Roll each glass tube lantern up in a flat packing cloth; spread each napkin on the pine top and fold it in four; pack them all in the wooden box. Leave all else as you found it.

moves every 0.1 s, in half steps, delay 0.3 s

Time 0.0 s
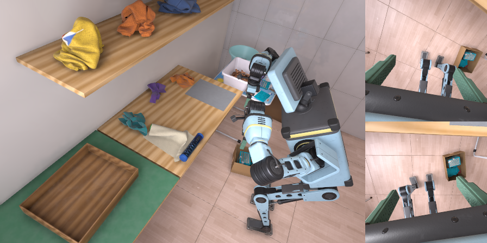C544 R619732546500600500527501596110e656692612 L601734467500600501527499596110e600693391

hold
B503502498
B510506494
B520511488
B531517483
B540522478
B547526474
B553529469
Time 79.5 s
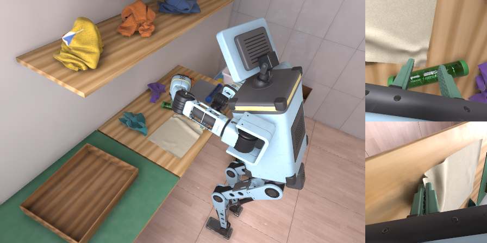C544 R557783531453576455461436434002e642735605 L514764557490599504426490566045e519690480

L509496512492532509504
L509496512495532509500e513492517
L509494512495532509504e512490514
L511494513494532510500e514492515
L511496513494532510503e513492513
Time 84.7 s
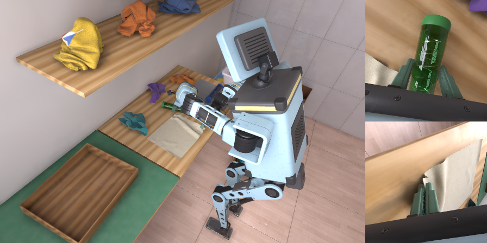C544 R557783531453576455461436434002e642735605 L512782574470593522525486596047e531703491

L500472500
L500470500
L500472500
L502476501
L502480501
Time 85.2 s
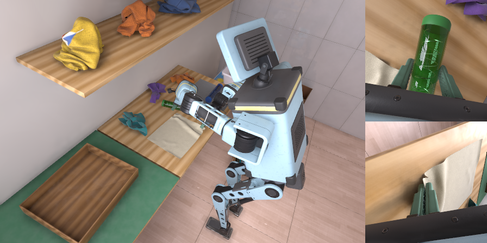C544 R557783531453576455461436434002e642735605 L512778574470593522525486596047e530700490

L500488500
L498494499
hold
L500498500
hold
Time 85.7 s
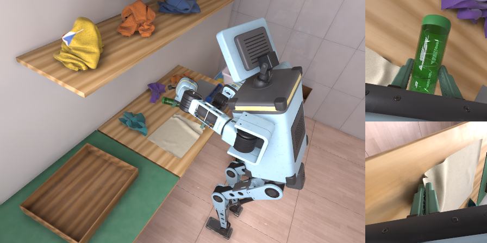C544 R557783531453576455461436434002e642735605 L512772575470593522525486596047e528696490

L501498498
L500498493500502500500
L499498486500504500500e485488486
L498496473501506498500e474480477
L498494461499508497500
L495492450498510499500
L496494444500510500500
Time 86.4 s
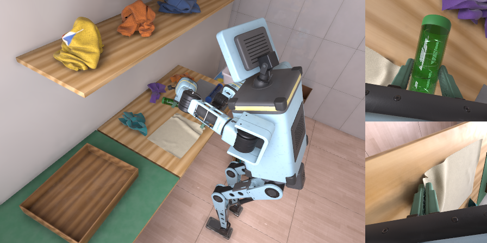C544 R557783531453576455461436434002e642735605 L511772573470593522526486596047e527695488

L497494442500512500500
L502494443498512499500e466476452
L505498445498512499500e471478455
L508500444500512500500e473480451
L513502443500514500500e477482453
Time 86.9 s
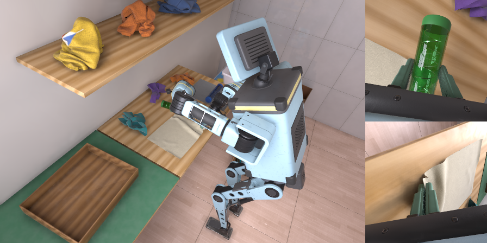C544 R557783531453575455461436434002e642735605 L510770560472593525535486593047e516689476

L517504445501514498500
L518508443498514499500
L518506443498512499500
L516508449500512500500
L516510454500512500500
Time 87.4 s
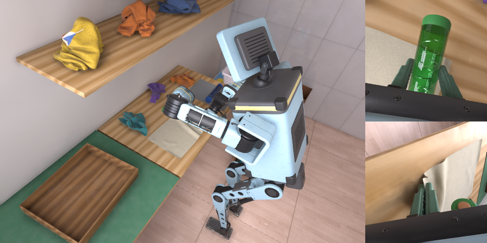C544 R557783531453576455461436434002e642735605 L513771544475593528546486588047e509684463

L514514464498508499500e493500480
L511518474500506500500e495504485
L508524484e497512493
L506526490e501516503
L505522496
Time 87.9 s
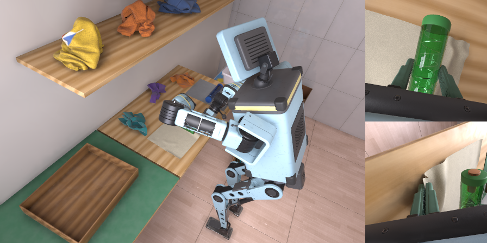C544 R557783531453576455461436434002e642735605 L518773531479593530555486582047e505683453

L504522498
L502518497
L501510498
L501508498
hold
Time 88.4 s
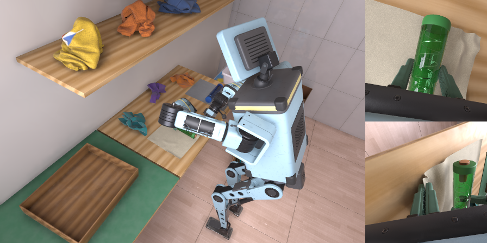C544 R557783531453576455461436434002e642735605 L519780529479593531556486581047e505687452

hold
hold
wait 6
L500498500500500500510
L500492500
L500480500500500500511
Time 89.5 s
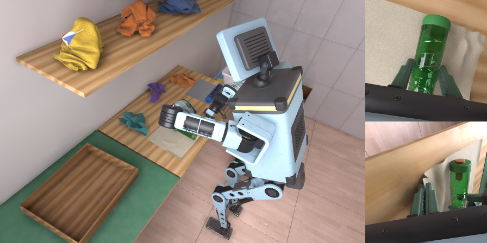C544 R557783531453576455461436434002e642735605 L519782528479593531556486581047e505689452

L499470497
L499462497
L498454499498500499500e500464493
L500456507498500496500e503462502
L502462520497500493500
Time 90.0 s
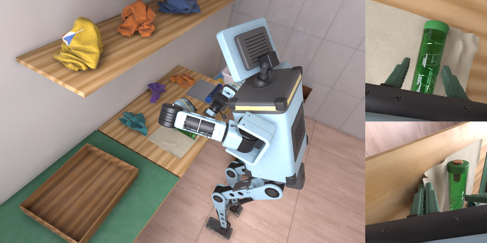C544 R557783531453576455461436434002e642735605 L519777528479593531556486581060e505686451

L503468537493502491494
L504476551490502489500
L507480562491502488494
L509482563490502485500
L509482563490502485496
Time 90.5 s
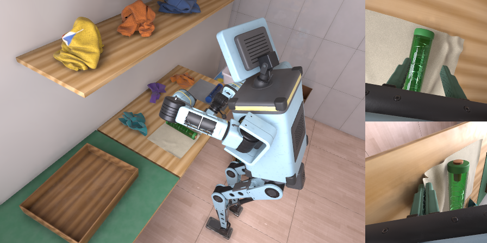C544 R557783531453576455461436434002e642735605 L520767534484595527556486581054e506679453

L509482559490502485500
L508486549493500489500
L504490535495500492500
L501494522
L499498509498500499500e507496511
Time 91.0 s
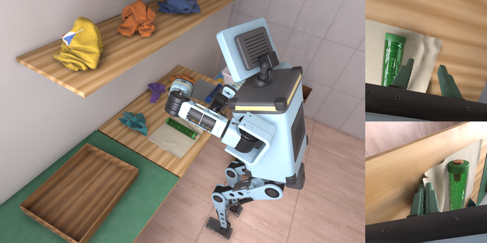C544 R557783531453576455461436434002e642735605 L522761552498598518555486582047e512683469

hold
hold
hold
L501508503498500499497
L500518507496502500495
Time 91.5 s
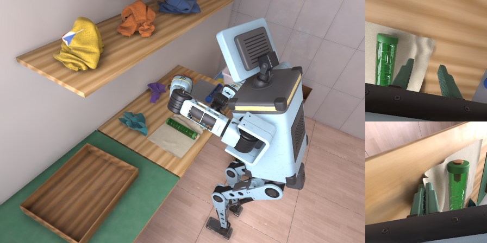C544 R557783531453576455461436434002e642735605 L522760554500599516555487582047e514683472

L500532512491502499500
L500544516488500500497
L500552519486500501500
L499552521486502501500
L499548518488502500500
L501544514491502499500
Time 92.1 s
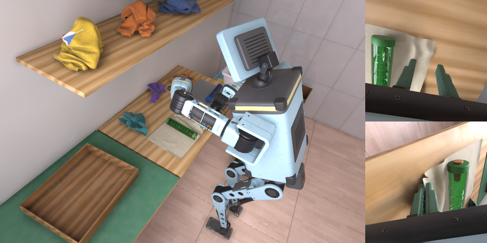C544 R557783531453576455461436434002e642735605 L522767557500599511556491582039e517688478

L499536509495500501500
L501528503497500501497
L499522502
L500520500
L500516500
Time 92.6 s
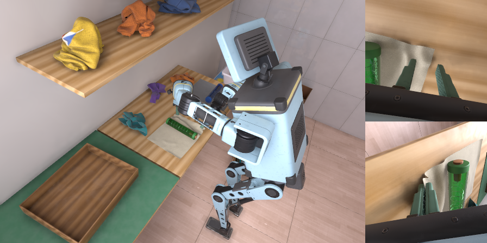C544 R557783531453576455461436434002e642735605 L522779561500600500557500582039e527700488

L500510500
L500504500
hold
hold
L500504500e502494504
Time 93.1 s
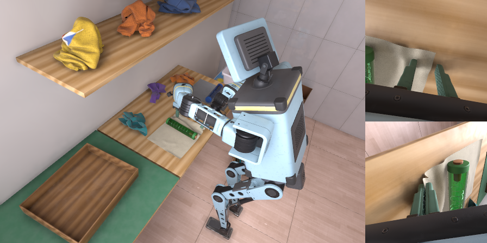C544 R557783531453576455461436434002e642735605 L522784561500600500557500582036e529703489

L500506500e502496504
hold
hold
hold
L500502500
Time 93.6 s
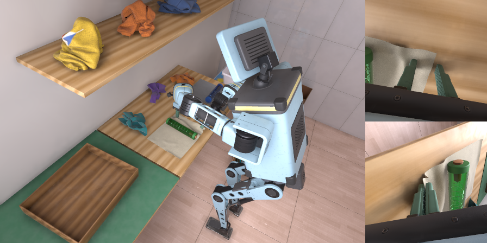C544 R557783531453576455461436434002e642736605 L522785561500600500557500582036e529703489

L500504500
L500504500
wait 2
L499504497500500500494
L496504495500500500486
L495504492
L497504493500500500490
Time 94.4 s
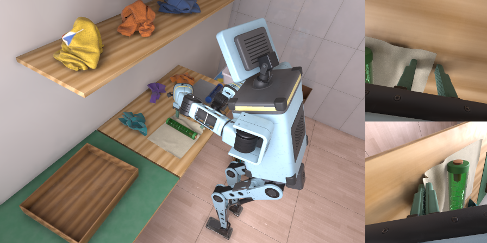C544 R557783531453576455461436434002e642736605 L522785561500600500557500582036e529703489

L495504492
L495504492500500500494
L495504490500500500494
L495504490
hold
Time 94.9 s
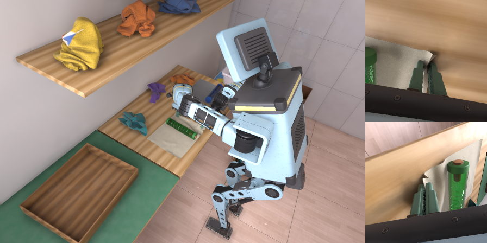C544 R557783531453576455461436434002e642736605 L521785560500600500557500582012e528702488

L496504495
hold
hold
hold
R500496500501502498500 L499498497501500498500
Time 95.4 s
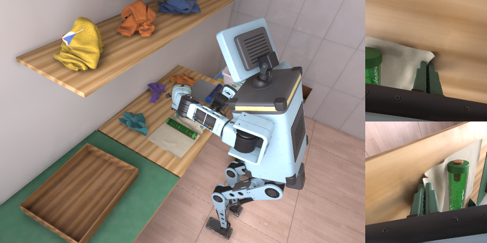C544 R557783531453576455461436434002e642736605 L520785558500600500557500582003e526702486

R502490501504502498500 L499490497
R503482499507500497500 L501478498504500498500
R504478498509500496500e484488504 L502468497504500498500
R504474498509502496500 L501464494505500496500
R502472497509502496500 L501462494507500497500
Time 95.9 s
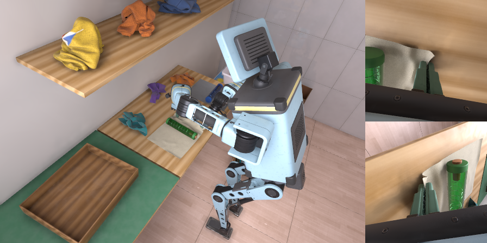C544 R557781531453577456460438433002e642735605 L520783558500600501557499582003e525701485

R500472493510502495500 L497464489507500497500
R495470490510502495500 L494466487505500496500
R492470486510502495500 L490468485506500494500
R488472481510502495500 L490470482506500494500
R486474480510502495500 L486474480505500496500e479478469
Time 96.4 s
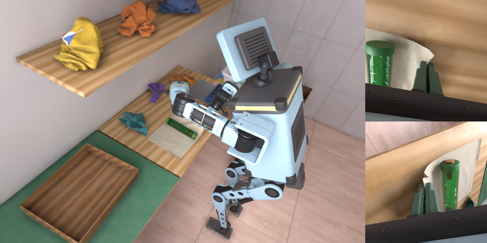C544 R558774529456582464456445429002e636733606 L520774555503600506557493582003e519695480

R486476477510502495500 L486476477505500496500
R484478476510502495500 L484478476505500496500
R482482475512502496500e436490475 L482482475508500495500
R481486473513502494500 L481486473508500495500
R480488472513502494500 L481488470506500494500
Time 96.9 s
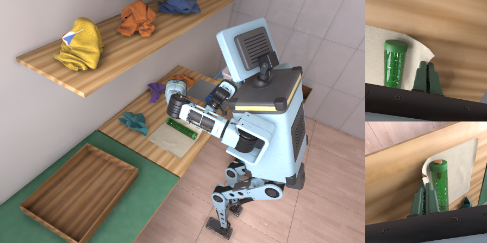C544 R554766524459587473453454425002e622733602 L516766550507599511556486582003e513689471

R480492472513500494500 L480492472506500494500
R481496470513500494500 L480496472508500495500
R481500470513502494500 L481502470508500495500
R480504472513502494500 L481506470509500493500e486506461
R481510473516502493500 L483510471509500493500
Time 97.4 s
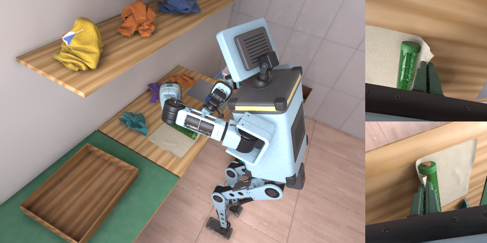C544 R549763517464592484449466421002e605731593 L511763543512598518555479580003e507688460

R483514474517502491500 L481514473509500493500
R483518474517502491500 L484520476509500493500
R485522479519502492500 L485524479511500493500
R489526484520502491500e462478458 L488526481511500493500
R492526486520502491500e459466464 L490526485511500493500
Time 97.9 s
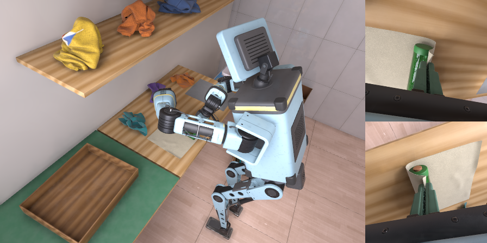C544 R544765509470595498446481418002e592730581 L506765535517595526554469578003e504691448

R495520490516502493500e468470472 L493520491509500493500
R496514495510502495500e481480481 L497516493505500496500
R498506499e490488489 L500506500504500498500
R500502500501500498500
hold
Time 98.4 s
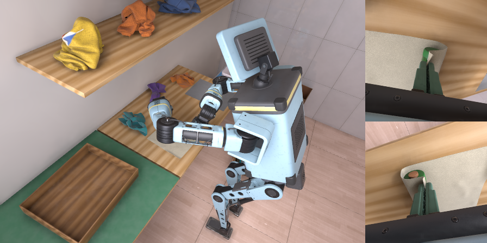C544 R541772505478596514444499417002e582724570 L503771531523591534552459575003e502698440

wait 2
L498500499500500500504
hold
L498502499500500500507
L498502496
L498502496500500500508
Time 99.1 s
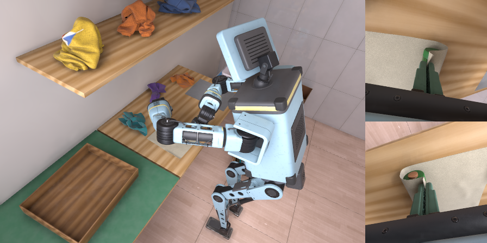C544 R541772505479597515443501418002e580723569 L503772531524591535551457574003e502699439

L499502495
L495498492500500500508
L493492491
L491482488500500500509
L490474485
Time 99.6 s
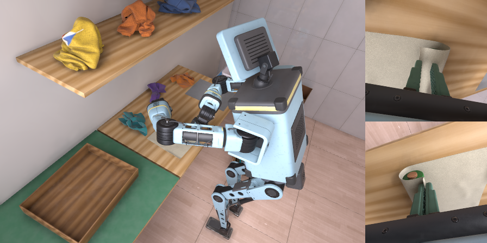C544 R541772505479597515443500418002e580723569 L503773530524590535551457574018e502699439

L491472488496500502511
L497476493491500507500
L505480503487500511511e500464523
L512486512480500514500
L515488518476500516512
